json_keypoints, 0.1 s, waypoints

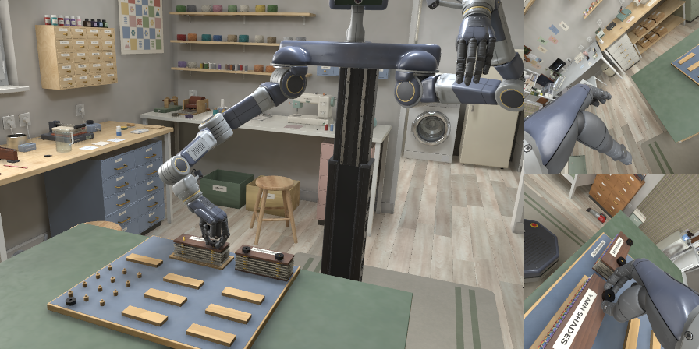R 520 -275 914, 0 0 -100, -7 100 0, 18, tips 15 30 125, 24 63 126, 6 63 126, -10 41 65, -21 39 59. L 443 324 1412, 0 0 -100, -100 0 0, 96, tips 15 12 123, 21 -106 124, 4 -106 125, -13 -107 122, -28 -104 102. Base. Camera 1597 274 1482, -90 -34 -29, -36 93 3
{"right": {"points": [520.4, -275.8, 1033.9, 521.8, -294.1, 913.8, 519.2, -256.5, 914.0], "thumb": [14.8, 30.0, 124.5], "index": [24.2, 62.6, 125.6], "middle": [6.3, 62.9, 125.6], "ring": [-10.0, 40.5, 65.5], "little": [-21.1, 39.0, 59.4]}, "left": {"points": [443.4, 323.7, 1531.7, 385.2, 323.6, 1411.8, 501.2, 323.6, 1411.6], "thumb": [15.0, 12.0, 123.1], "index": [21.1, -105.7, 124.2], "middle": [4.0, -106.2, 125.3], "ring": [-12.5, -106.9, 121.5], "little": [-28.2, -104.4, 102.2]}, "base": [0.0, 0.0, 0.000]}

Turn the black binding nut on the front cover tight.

{"right": {"points": [520.3, -275.4, 1033.8, 521.5, -286.8, 913.7, 520.0, -263.3, 913.8], "thumb": [15.9, 41.1, 121.8], "index": [23.6, 59.4, 125.0], "middle": [6.3, 58.7, 124.5], "ring": [-10.0, 40.5, 62.8], "little": [-21.1, 39.0, 57.7]}, "left": {"points": [443.5, 324.0, 1531.7, 385.2, 323.8, 1411.8, 501.2, 323.8, 1411.6]}, "base": [-0.3, 0.0, 0.000]}
